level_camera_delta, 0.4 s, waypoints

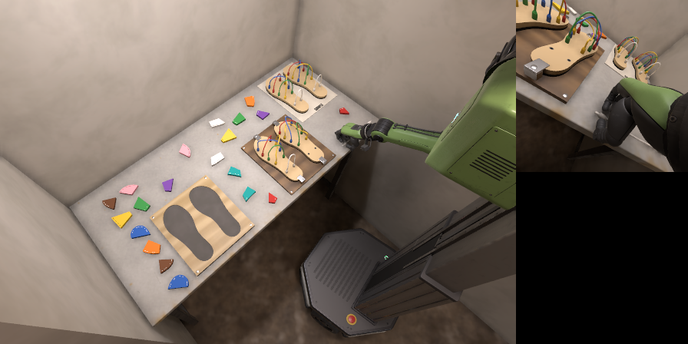R 370 1105 758, -1 100 1, -66 -2 75, 9, tips 17 29 106, 18 64 108, 6 43 74, -10 40 66. Base. Camera 1105, 1 87 49, 100 -1 0

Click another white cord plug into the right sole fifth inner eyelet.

R500505500500500500501t500500501i499502500m500500500r500500500 B500500500
